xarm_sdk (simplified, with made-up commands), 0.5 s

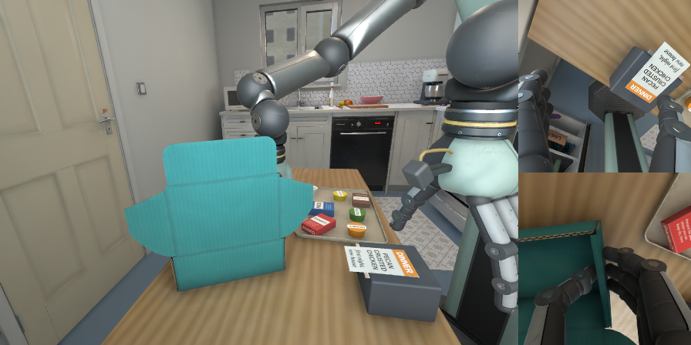R 577 -135 69, 0 -1 -100, -99 13 0, 4, tips 0 -15 144, 23 6 146, 0 7 147, -23 7 147. L 456 163 158, 0 0 -100, 0 -100 0, 126, tips 0 76 145, 23 -74 147, 0 -74 147, -23 -74 147. Base. Camera 762 340 359, -30 -90 -32, -94 33 -4
right.set_servo_cartesian([576.8, -135.3, 69.2, 179.9, -0.6, -97.6])
right.set_gripper_position(24)
right.move_thumb(0.0, -14.8, 144.3)
right.move_index(23.0, 5.9, 146.1)
right.move_middle(0.0, 6.5, 146.7)
right.move_ring(-23.0, 7.3, 146.7)
left.set_servo_cartesian([456.2, 163.5, 157.8, -180.0, 0.1, 0.0])
left.set_gripper_position(850)
left.move_thumb(0.0, 75.7, 144.9)
left.move_index(23.0, -74.1, 146.5)
left.move_middle(0.0, -74.1, 146.5)
left.move_ring(-23.0, -74.1, 146.5)
base.move(0.0, 0.0, 0.0)

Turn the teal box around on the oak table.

right.set_servo_cartesian([579.7, -105.0, 68.1, 180.2, -0.6, -119.3])
right.set_gripper_position(0)
right.move_thumb(0.0, 0.4, 137.3)
right.move_index(23.0, -1.0, 142.6)
right.move_middle(0.0, -2.2, 143.4)
right.move_ring(-23.0, -3.0, 142.2)
left.set_servo_cartesian([456.5, 163.5, 157.6, -180.0, 0.1, 0.0])
base.move(-0.1, 0.0, 0.0)
